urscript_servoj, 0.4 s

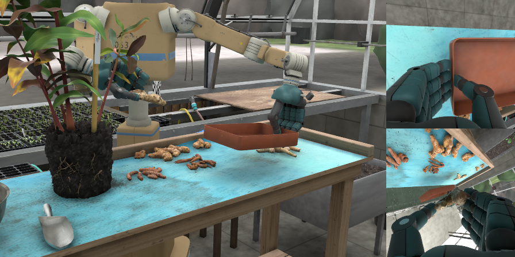R joints 34 -7 89 63 -102 -129, 492 125 280, -16 88 -44, -94 0 34, 64, tips 0 -48 180, 43 42 183, 14 42 183, -14 42 183, -43 42 183. L joints 9 69 64 -99 79 -69, 450 679 136, 23 -16 -96, 67 -69 28, 0, tips 0 15 179, 43 -9 183, 14 -9 183, -14 -9 183, -43 -9 183. Torso joints 692. Camera 2166 571 563, -96 -13 -24, -14 99 2
servoj([0.5968, -0.1229, 1.5523, 1.1036, -1.7824, -2.2505]) # right
rq_move(151) # right
set_thumb([0.000, -0.048, 0.180]) # right
set_index([0.043, 0.042, 0.183]) # right
set_middle([0.014, 0.042, 0.183]) # right
set_ring([-0.014, 0.042, 0.183]) # right
set_little([-0.043, 0.042, 0.183]) # right
servoj([0.1569, 1.2030, 1.1183, -1.7216, 1.3864, -1.1968]) # left
rq_move(255) # left
set_thumb([0.000, 0.015, 0.179]) # left
set_index([0.043, -0.009, 0.183]) # left
set_middle([0.014, -0.009, 0.183]) # left
set_ring([-0.014, -0.009, 0.183]) # left
set_little([-0.043, -0.009, 0.183]) # left
set_torso([0.692])

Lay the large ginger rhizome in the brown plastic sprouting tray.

servoj([0.6166, -0.1238, 1.5280, 1.1000, -1.7872, -2.2668]) # right
rq_move(176) # right
set_thumb([0.000, -0.028, 0.177]) # right
set_index([0.043, 0.031, 0.181]) # right
set_middle([0.014, 0.032, 0.181]) # right
set_ring([-0.014, 0.033, 0.182]) # right
set_little([-0.043, 0.033, 0.182]) # right
servoj([0.0258, 1.2273, 1.4199, -1.7033, 1.3433, -1.0156]) # left
set_thumb([0.000, -0.002, 0.171]) # left
set_index([0.043, -0.002, 0.180]) # left
set_middle([0.014, -0.002, 0.180]) # left
set_ring([-0.014, -0.002, 0.180]) # left
set_little([-0.043, -0.002, 0.180]) # left
